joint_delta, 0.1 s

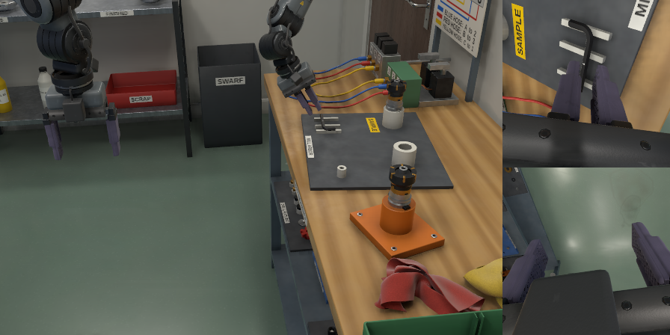R joints 77 12 -98 67 -75 -8 146, 530 -64 252, 0 0 -100, 0 -100 0, 94. L joints -34 64 -55 109 30 -65 -136, 53 457 74, 6 50 -87, -10 -86 -50, 17. Torso joints 713. Base. Camera 1476 160 764, -85 7 -52, 10 99 -3

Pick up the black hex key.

R500500500500500500500500 L485484517472497523495500
